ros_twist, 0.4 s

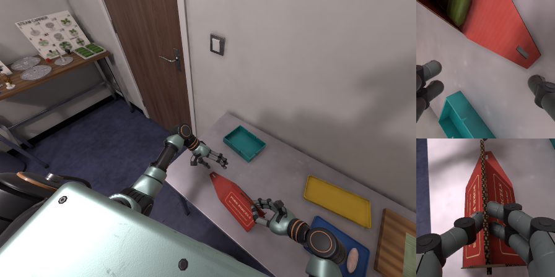R 352 -65 925, 34 69 -64, 88 -48 -5, 0, tips 0 -7 145, 12 8 146, -12 9 146. L 484 140 874, 2 -67 -74, -2 74 -67, 89, tips 0 53 146, 12 -53 147, -12 -52 147. Base. Camera 122 29 1571, 56 23 -79, 38 -92 0

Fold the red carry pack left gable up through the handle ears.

right_twist: {linear: {x: 0.002, y: -0.001, z: 0.023}, angular: {x: 0.12, y: -0.06, z: 0.00}}
right_gripper: {position: 0.000}
right_thumb: {thumb_x: 0.000, thumb_y: 0.002, thumb_z: -0.003}
right_index: {index_x: 0.000, index_y: -0.004, index_z: -0.003}
right_middle: {middle_x: 0.000, middle_y: -0.003, middle_z: -0.002}
left_twist: {linear: {x: 0.001, y: 0.000, z: -0.014}, angular: {x: 0.00, y: 0.00, z: 0.00}}
left_gripper: {position: 0.089}
left_thumb: {thumb_x: 0.000, thumb_y: 0.000, thumb_z: 0.000}
left_index: {index_x: 0.000, index_y: 0.000, index_z: 0.000}
left_middle: {middle_x: 0.000, middle_y: 0.000, middle_z: 0.000}
cmd_vel: {linear: {x: 0.000, y: 0.000}, angular: {z: 0.000}}
